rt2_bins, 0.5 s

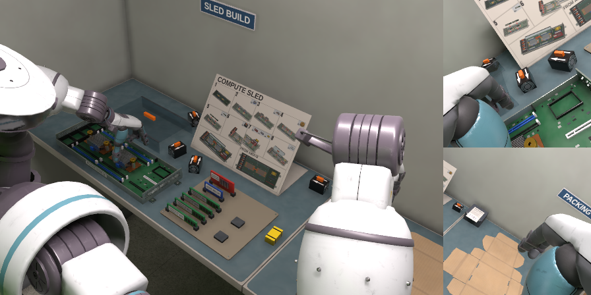R 429 -545 531, 0 0 -100, 100 0 0, 119, tips 21 -14 152, 30 130 154, 6 130 155. L 604 360 95, 0 0 -100, -100 1 0, 78, tips 22 10 153, 22 -124 154, 9 -54 93. Base. Camera -206 -756 1133, 60 52 -60, 67 -75 2

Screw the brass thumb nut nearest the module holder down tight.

0 128 128 128 128 128 128 0 128 128 128 128 128 128 128 128 128 129 131 123 128 128 118 151 128 115 127 128 142 127 128 128 128 128 128 128
